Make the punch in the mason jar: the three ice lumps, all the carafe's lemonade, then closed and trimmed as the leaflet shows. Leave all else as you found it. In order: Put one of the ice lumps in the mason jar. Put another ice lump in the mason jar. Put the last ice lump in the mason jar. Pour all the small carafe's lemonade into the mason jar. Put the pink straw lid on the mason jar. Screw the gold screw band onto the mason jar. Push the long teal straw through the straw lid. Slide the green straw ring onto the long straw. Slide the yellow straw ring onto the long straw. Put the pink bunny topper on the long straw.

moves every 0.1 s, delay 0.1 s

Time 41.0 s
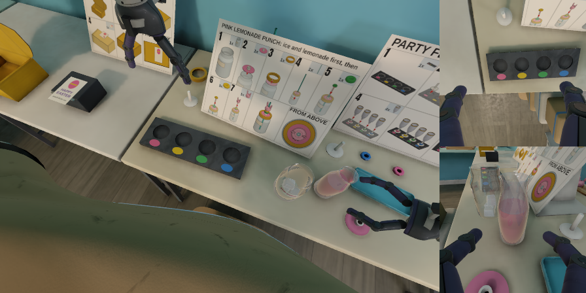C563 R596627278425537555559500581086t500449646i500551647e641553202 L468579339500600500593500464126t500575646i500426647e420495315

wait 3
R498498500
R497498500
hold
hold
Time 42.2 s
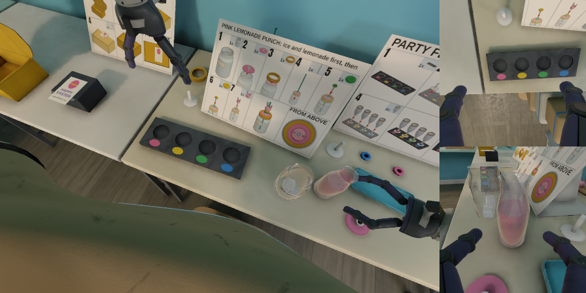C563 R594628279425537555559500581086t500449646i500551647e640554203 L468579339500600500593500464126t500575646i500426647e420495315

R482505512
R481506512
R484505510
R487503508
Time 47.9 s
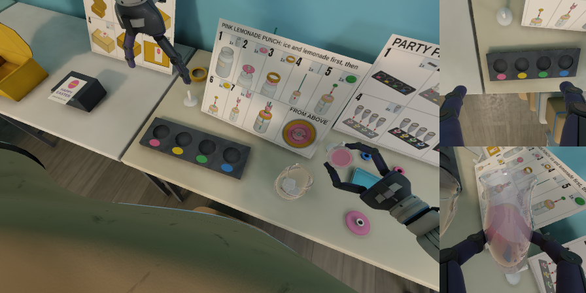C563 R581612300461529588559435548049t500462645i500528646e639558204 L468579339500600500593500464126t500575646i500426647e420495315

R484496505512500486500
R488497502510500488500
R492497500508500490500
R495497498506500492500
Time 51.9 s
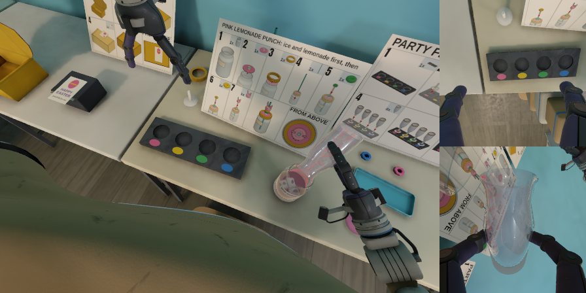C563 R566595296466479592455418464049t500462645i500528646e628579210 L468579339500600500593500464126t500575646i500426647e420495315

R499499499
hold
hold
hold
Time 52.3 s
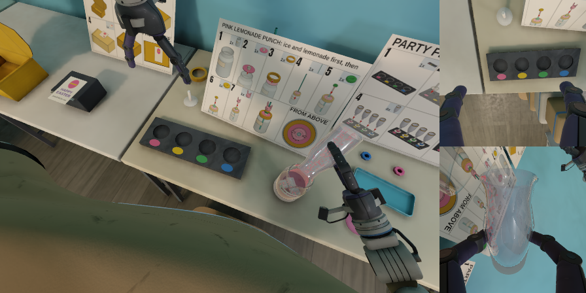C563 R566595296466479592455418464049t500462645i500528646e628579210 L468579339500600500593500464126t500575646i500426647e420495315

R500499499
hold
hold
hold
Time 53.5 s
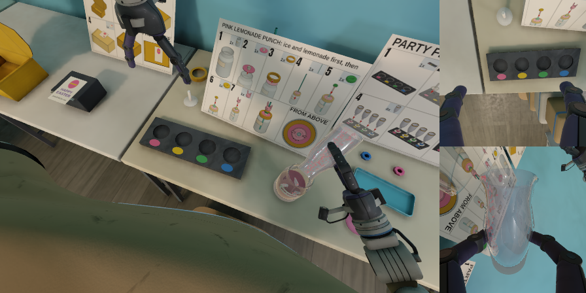C563 R566595296466479592455418464049t500462645i500528646e628579210 L468579339500600500593500464126t500575646i500426647e420495315

R502501501496500506500
R505503503491500511500
R508506505487500516500
R510509507484500521500
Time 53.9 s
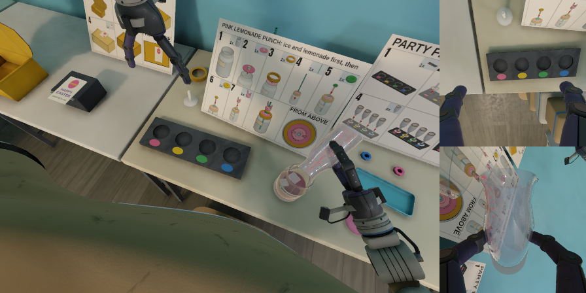C563 R568597297468484593465410472049t500462645i500528646e629579209 L468579339500600500593500464126t500575646i500426647e420495315

R510511507482500523500
R509512506480500524500
R507513505480500524500e507488503
R506512504480500524500
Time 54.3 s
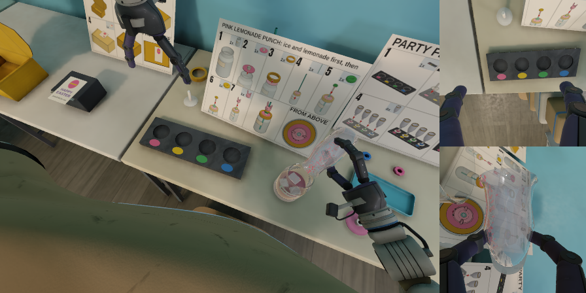C563 R572603300471499596498400498049t500462645i500528646e631576208 L468579339500600500593500464126t500575646i500426647e420495315

R505511504480500525500
R505509503480500525500
R506508502480500525500
R511505499480500525500
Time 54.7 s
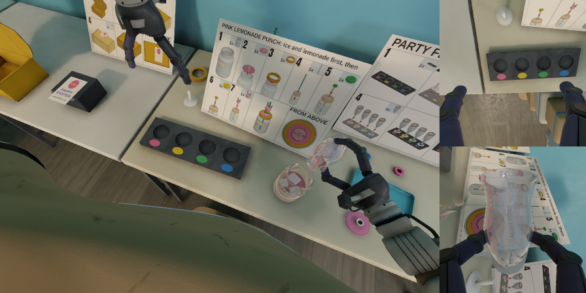C563 R575609302468516593533409527049t500462645i500528646e634570209 L468579339500600500593500464126t500575646i500426647e420495315

R515503496481500524500
R521502490480500525500
R524502486480499524500
R522505483480496523500
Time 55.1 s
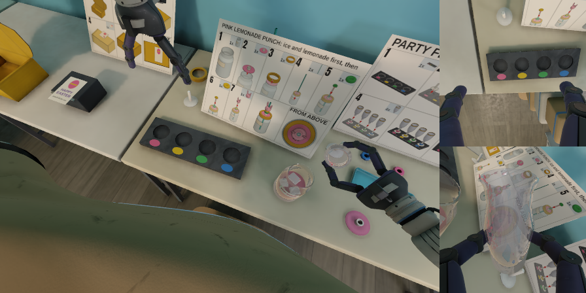C563 R582611299460529587561438549049t500462645i500528646e639560205 L468579339500600500593500464126t500575646i500426647e420495315

R516510482479493522500
R505516482479489521500
R497521482480487520500
R494524485484488516500e499508520
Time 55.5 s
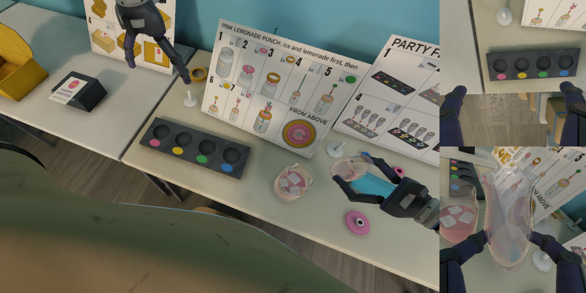C563 R586617292440538570567477570049t500462645i500528646e641552201 L468579339500600500593500464126t500575646i500426647e420495315

R493524488488490512500
R495521493492493507500
R496519495496497503500
R498515498499499501500
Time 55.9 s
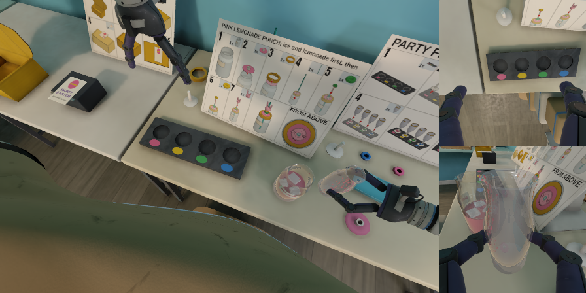C563 R584628287426537555560499580049t500462645i500528646e640556207 L468579339500600500593500464126t500575646i500426647e420495315

R499510499
R499506500
R499503500
hold
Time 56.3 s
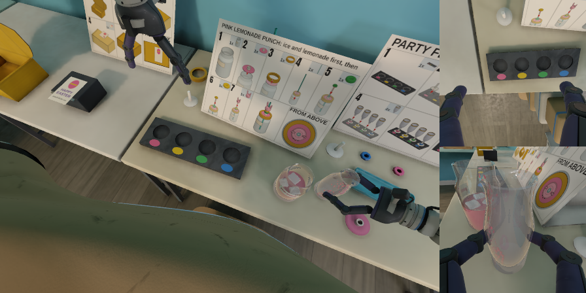C563 R584632287425537555559500581049t500462645i500528646e639560210 L468579339500600500593500464126t500575646i500426647e420495315

R499499499499500499500
hold
hold
hold
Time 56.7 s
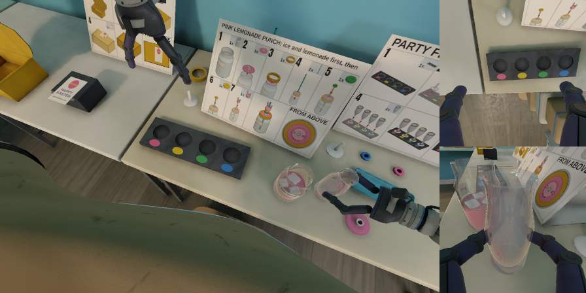C563 R584632287425538555559500581049t500462645i500528646e639560210 L468579339500600500593500464126t500575646i500426647e420495315

hold
hold
hold
hold
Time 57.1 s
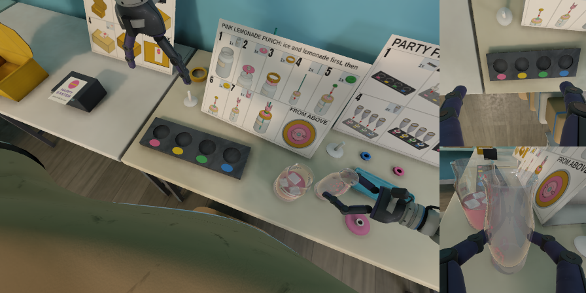C563 R584632287425538555559500581049t500462645i500528646e639560210 L468579339500600500593500464126t500575646i500426647e420495315

hold
hold
Rt500523495i500459482
Rt500514501i500480497
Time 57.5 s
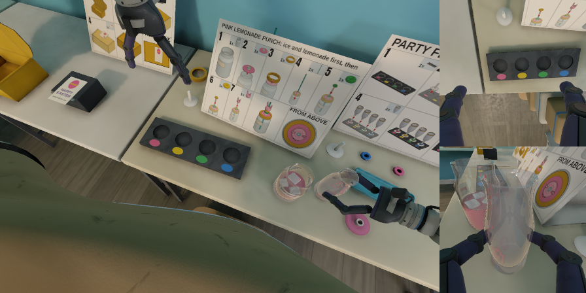C563 R584632287425538555559500581049t500462645i500528646e639560210 L468579339500600500593500464126t500575646i500426647e420495315

Rt500491505i500510506
Rt500472503i500536504
Rt500466498i500542499
R499499500t500475496i500535495
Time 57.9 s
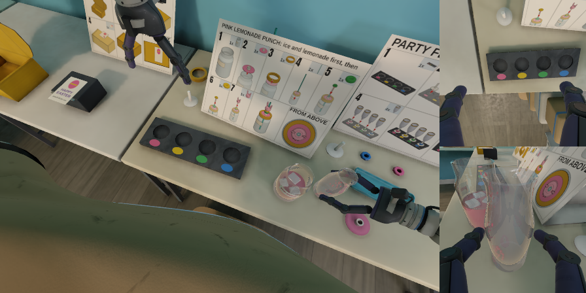C563 R584632287425538555559500581087t500444650i500548652e639560210 L468579339500600500593500464126t500575646i500426647e420495315

Rt500489497i500518495
Rt500498499
Rt500499500
Rt500498500
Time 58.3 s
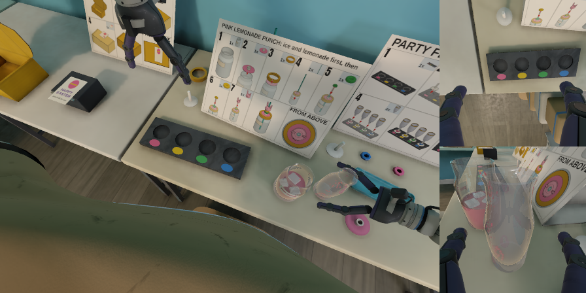C563 R584633287425538555559500581126t500427646i500573647e639560210 L468579339500600500593500464126t500575646i500426647e420495315

Ri500501500
R500498499t500506500i500493500
R502496497t500512500i500488500
R506494494i500489500
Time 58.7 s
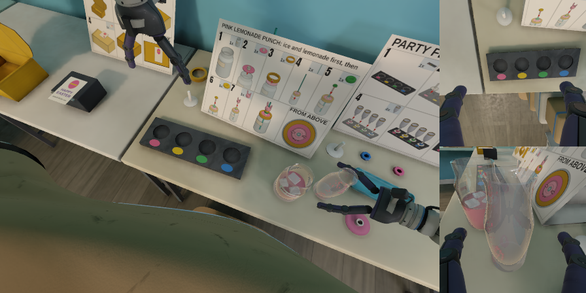C563 R584632287425538555559500581124t500429647i500569647e639560210 L468579339500600500593500464126t500575646i500426647e420495315

R512490490t500509499i500490499
R517487487t500507499i500489499
R520486484500497498500t500506500i500489500
R521487482499494495500t500506500i500488500
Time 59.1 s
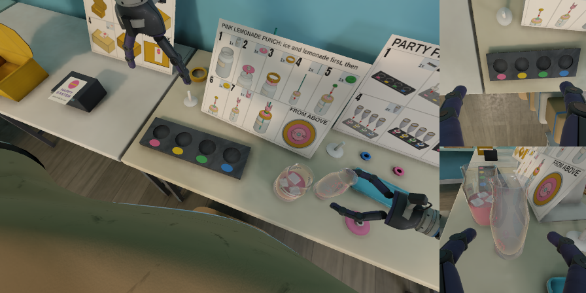C563 R590629282426538555559500581097t500442646i500555646e640556206 L468579339500600500593500464126t500575646i500426647e420495315

R519492481497489490500t500507500i500487496
R516496482495484486500t500507500i500488492
R512500483494479482500t500508500i500486485
R508502483494476480500t500508499i500488488
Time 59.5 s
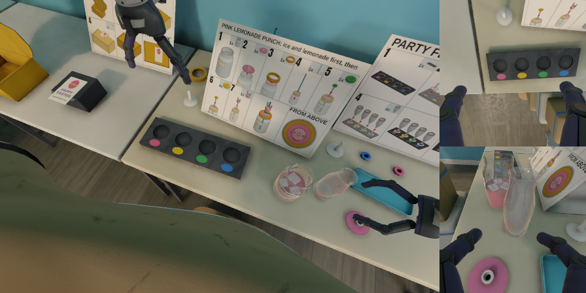C563 R597626275424549543547496588076t500449646i500541643e642549203 L468579339500600500593500464126t500575646i500426647e420495315

R504502483494475480500t500508495i500489492e501482529
R501503483494475480500t500508491i500491497
R500504485495475480500t500510488i500494499
R499505488496478483500t500512489
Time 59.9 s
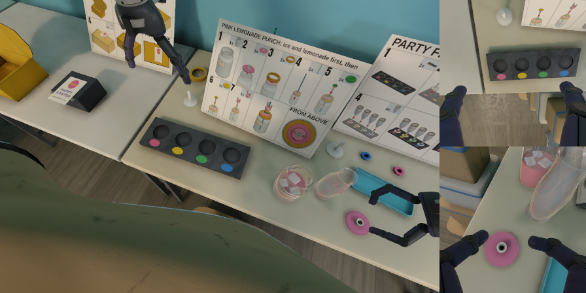C563 R600629267434575509509495599048t500461640i500526631e642541213 L468579339500600500593500464126t500575646i500426647e420495315

R499506492496483487500t500510493i500498500
R498508495497488492500t500507496
R498507497498493496500t500505499
R499506498t500495503i500499500
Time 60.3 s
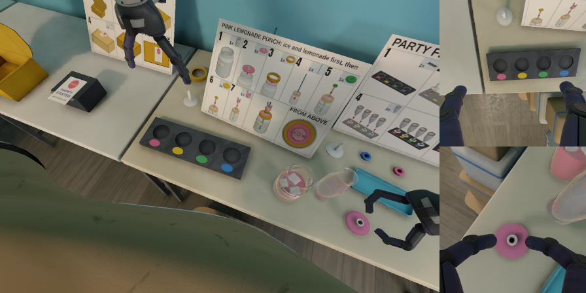C563 R601632263446584493486500599034t500473630i500523631e641539222 L468579339500600500593500464126t500575646i500426647e420495315

Rt500503500i500500501
Ri500501500
Ri500501500
Ri500500499
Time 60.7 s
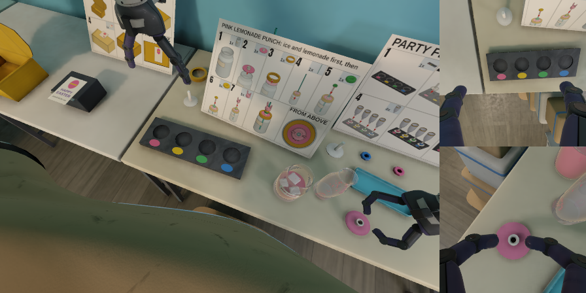C563 R601634263447584492485500599032t500475631i500523631e641540224 L468579339500600500593500464126t500575646i500426647e420495315

hold
hold
R499501500
R499505500
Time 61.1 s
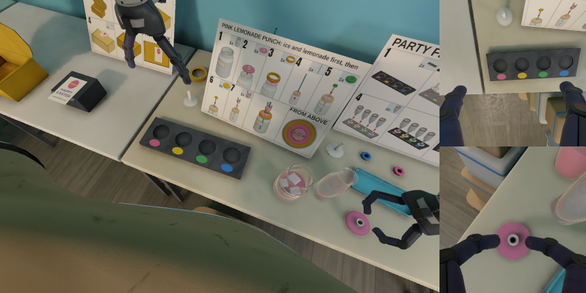C563 R601634263447584492485500599030t500476630i500523630e641540224 L468579339500600500593500464126t500575646i500426647e420495315

R498511500
R498516500
R499518500
R499518499501500499500
